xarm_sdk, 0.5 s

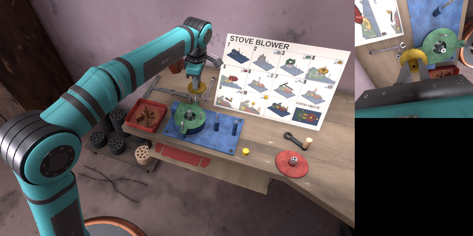R 791 29 940, 0 1 -100, -94 -34 -1, 22. Camera 235 -382 1583, 45 44 -77, 63 -78 -7
arm.set_servo_cartesian([791.3, 28.5, 940.5, -179.7, 0.2, -69.9])
arm.set_gripper_position(170)

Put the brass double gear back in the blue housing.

arm.set_servo_cartesian([715.3, -43.0, 931.6, -180.0, -0.2, -72.9])
arm.set_gripper_position(94)
